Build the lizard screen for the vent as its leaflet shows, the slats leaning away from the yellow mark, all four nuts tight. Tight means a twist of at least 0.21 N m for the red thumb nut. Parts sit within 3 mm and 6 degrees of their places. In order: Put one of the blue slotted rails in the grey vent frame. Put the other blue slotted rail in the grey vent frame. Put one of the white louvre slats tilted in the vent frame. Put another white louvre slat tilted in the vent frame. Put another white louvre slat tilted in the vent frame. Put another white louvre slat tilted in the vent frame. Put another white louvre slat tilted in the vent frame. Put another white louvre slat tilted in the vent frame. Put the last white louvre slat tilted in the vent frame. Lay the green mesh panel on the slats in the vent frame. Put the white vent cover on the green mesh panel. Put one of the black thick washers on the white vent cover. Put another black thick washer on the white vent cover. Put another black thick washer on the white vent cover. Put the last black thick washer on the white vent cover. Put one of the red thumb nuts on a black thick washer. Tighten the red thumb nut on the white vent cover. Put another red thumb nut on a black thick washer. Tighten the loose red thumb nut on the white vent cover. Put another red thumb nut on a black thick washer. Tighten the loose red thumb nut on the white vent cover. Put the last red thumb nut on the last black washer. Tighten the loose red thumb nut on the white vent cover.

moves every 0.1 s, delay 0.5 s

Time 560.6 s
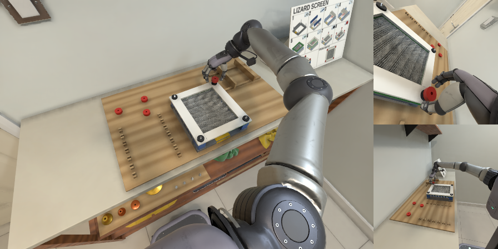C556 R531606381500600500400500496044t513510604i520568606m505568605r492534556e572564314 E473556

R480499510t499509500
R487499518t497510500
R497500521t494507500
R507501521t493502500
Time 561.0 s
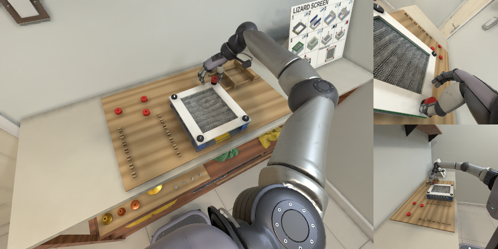C556 R527607378500600500400500496050t513505604i520568606m505568605r492534556e574564312 E473556

R515501514t494499500
R520499506t496496500
R520499496t498494500
R517499487t501494500
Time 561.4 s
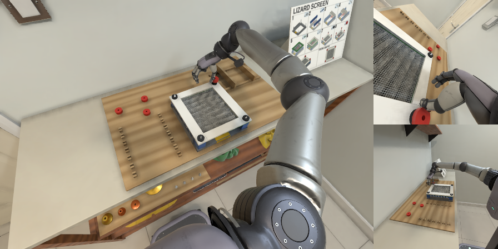C556 R522606382500600500400500496039t515516604i520568606m505568605r492534556e569564316 E473556

R511499481t502492500
R503499476t506492501
R493498477t509495501
R483498482t510500501
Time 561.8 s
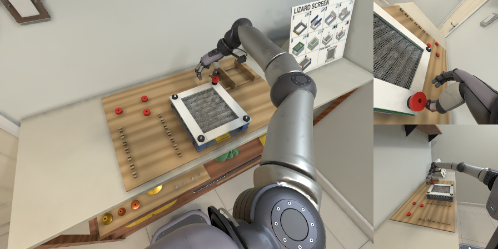C556 R527607385500600500400500496038t508517604i520568606m505568605r492534556e566564317 E473556

R478498491t509504500
R476499501t506507500
R480499510t502508500
R486499517t499509500
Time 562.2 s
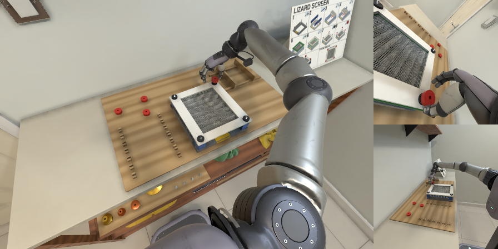C556 R529607379500600500400500496050t508505604i520568606m505568605r492534556e573564312 E473556

R496499520t496508500
R505500520
R514501515t492500500
R520501507t491496500
